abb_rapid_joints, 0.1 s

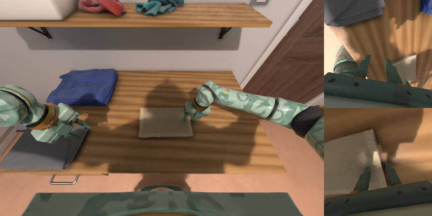R joints 68 38 -83 97 -136 87 33, 468 -147 786, 0 16 -99, 1 -99 -16, 39. L joints 83 87 -88 140 101 -80 -47, 338 298 920, 15 -19 -97, 82 -53 23, 39. Torso joints 302. Base. Head 0 54. Camera 153 0 1327, 58 0 -81, 0 -100 0
T_ROB_R: MoveAbsJ [68.0,38.0,-83.1,97.1,-135.9,86.7,32.9], vmax, fine, tool0;
T_ROB_R: g_MoveTo 38.9;
T_ROB_L: MoveAbsJ [82.7,87.1,-88.1,140.4,101.1,-80.1,-46.6], vmax, fine, tool0;
T_ROB_L: g_MoveTo 38.5;
Set_torso [301.9];
Set_base [0.0,0.0,0.0];
Set_head [0.0,54.3];

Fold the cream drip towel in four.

T_ROB_R: MoveAbsJ [67.1,37.6,-83.3,96.0,-136.1,85.6,32.7], vmax, fine, tool0;
